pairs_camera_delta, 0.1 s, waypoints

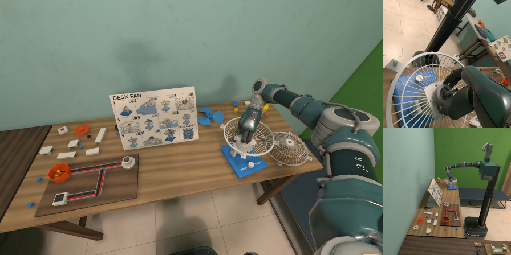R 258 41 716, 1 65 76, -51 66 -56, 39, tips 15 21 124, 24 76 125, 6 74 125, -10 43 56, -22 42 51. Base. Camera 726, 0 -66 -75

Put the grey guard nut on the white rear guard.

position x=+0 y=+2 z=+4 rotation rx=+0.0 ry=+13.2 rz=+15.3 grip=-14 thumb thumb_x=+2 thumb_y=+14 thumb_z=-3 index index_x=-1 index_y=-7 index_z=-1 middle middle_x=+0 middle_y=-6 middle_z=-2 ring ring_x=+0 ring_y=+0 ring_z=+0 little little_x=+0 little_y=+0 little_z=+0 | base forward=+0 left=+0 turn_left=+0.0
